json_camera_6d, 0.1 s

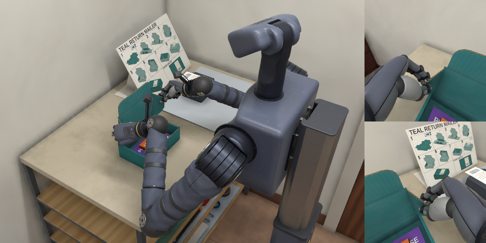R -84 -88 1679, -67 62 40, -18 -66 73, 0, tips 16 40 124, 24 56 127, 6 52 124, -10 41 57, -21 40 52. L -220 39 1523, -18 15 97, 97 -10 20, 0, tips 16 -39 124, 24 -54 126, 7 -51 125, -10 -41 58, -21 -40 53. Base. Camera 1980, 0 -77 -64
{"right": {"position": [-0.084, -0.088, 1.679], "rotation": [-0.720, -0.417, -0.554, -0.176, -0.663, 0.728], "gripper": 0.000, "thumb": [0.016, 0.040, 0.124], "index": [0.024, 0.056, 0.127], "middle": [0.006, 0.052, 0.124], "ring": [-0.010, 0.041, 0.057], "little": [-0.021, 0.040, 0.052]}, "left": {"position": [-0.220, 0.039, 1.523], "rotation": [-0.131, -0.983, 0.125, 0.975, -0.105, 0.197], "gripper": 0.000, "thumb": [0.016, -0.039, 0.124], "index": [0.024, -0.054, 0.126], "middle": [0.007, -0.051, 0.125], "ring": [-0.010, -0.041, 0.058], "little": [-0.021, -0.040, 0.053]}, "base": [0.000, 0.000, 0.000]}

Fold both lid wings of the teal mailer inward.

{"right": {"position": [-0.090, -0.071, 1.667], "rotation": [-0.701, -0.488, -0.520, -0.062, -0.685, 0.726], "gripper": 0.000, "thumb": [0.017, 0.054, 0.119], "index": [0.022, 0.046, 0.123], "middle": [0.006, 0.049, 0.122], "ring": [-0.011, 0.042, 0.056], "little": [-0.021, 0.041, 0.051]}, "left": {"position": [-0.203, 0.035, 1.535], "rotation": [-0.182, -0.980, 0.080, 0.945, -0.152, 0.289], "gripper": 0.000, "thumb": [0.016, -0.051, 0.120], "index": [0.022, -0.046, 0.123], "middle": [0.006, -0.046, 0.123], "ring": [-0.010, -0.041, 0.057], "little": [-0.021, -0.041, 0.051]}, "base": [0.000, 0.000, 0.000]}
